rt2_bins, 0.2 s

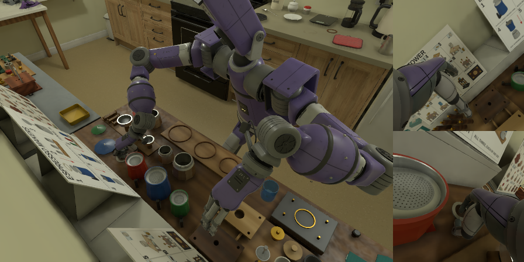R 524 -215 -3, 0 0 -100, 89 -47 0, 9, tips 17 29 106, 18 64 108, 6 43 74, -10 40 66. L 459 341 304, 0 0 -100, -100 0 0, 96, tips 15 12 123, 21 -106 124, 4 -106 125, -13 -107 122. Base. Camera 677 525 832, -42 -58 -70, -81 59 0

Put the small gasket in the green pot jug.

0 128 128 128 128 128 128 250 128 130 128 128 126 128 128 128 128 128 128 128 128 128 128 128 128 128 0 128 128 128 128 128 128 128 128 128 128 128 128 128 128 128
